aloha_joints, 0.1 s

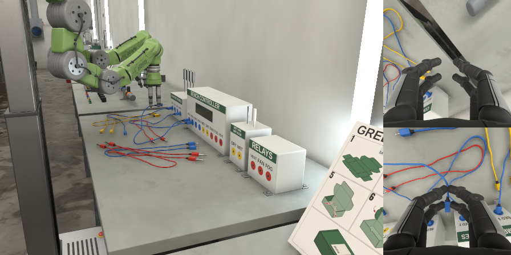R joints -33 -9 61 67 105 165 60, 428 26 112, 0 -1 -100, 21 98 -1, 0, tips 18 -5 148, 18 8 148, -18 12 146, -18 -11 146. L joints 24 -14 83 45 63 -151 -93, 468 368 145, 0 0 -100, 67 74 0, 22, tips 18 19 147, 18 -19 147, -18 -19 147, -18 19 147. Torso joints 759. Base. Camera 48 -1462 454, 34 89 -29, 93 -36 0
[0.416, -0.245, 1.453, 0.784, 1.105, -2.644, -1.616, 0.17, 0.018, 0.019, 0.147, 0.018, -0.019, 0.147, -0.018, -0.019, 0.147, -0.018, 0.019, 0.147, -0.575, -0.162, 1.059, 1.162, 1.824, 2.878, 1.042, 0.00, 0.018, -0.005, 0.148, 0.018, 0.008, 0.148, -0.018, 0.012, 0.146, -0.018, -0.011, 0.146, 0.759, 0.000, 0.000, 0.000]

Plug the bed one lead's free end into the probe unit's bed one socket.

[0.417, -0.244, 1.452, 0.783, 1.106, -2.644, -1.617, 0.17, 0.018, 0.019, 0.147, 0.018, -0.019, 0.147, -0.018, -0.019, 0.147, -0.018, 0.019, 0.147, -0.665, -0.007, 0.910, 1.155, 1.867, 2.843, 1.099, 0.00, 0.018, 0.019, 0.134, 0.018, -0.025, 0.128, -0.018, -0.016, 0.131, -0.018, 0.017, 0.130, 0.759, 0.000, 0.000, 0.000]
